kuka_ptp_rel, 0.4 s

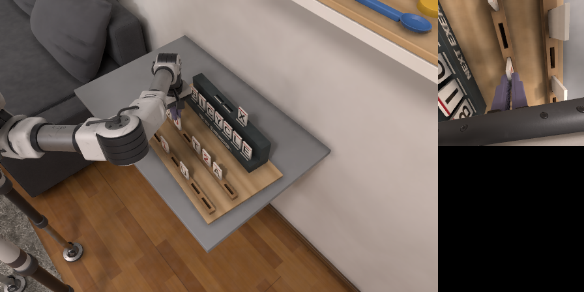R joints 50 103 -103 107 -82 74 -38, 723 13 92, 0 0 -100, -100 -4 0, 5. Torso joints 596. Base. Camera 422 -733 987, 32 50 -81, 84 -54 0

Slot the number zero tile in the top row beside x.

PTP_REL {A1 0.30, A2 3.86, A3 5.56, A4 -5.39, A5 6.23, A6 5.58, A7 -5.40}
GRIP(0.0)
